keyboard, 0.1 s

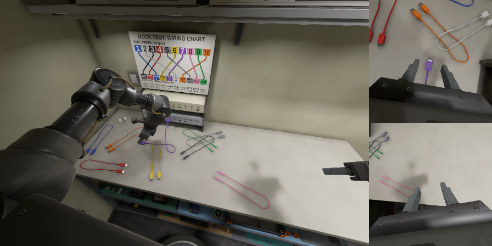R 504 413 208, -2 90 43, 100 -1 6, 50. L -255 599 509, -54 84 8, 14 0 99, 55. Base. Camera 657, 0 69 73, 100 0 0

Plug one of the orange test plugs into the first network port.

L> a4 r7 s1 q1 z4
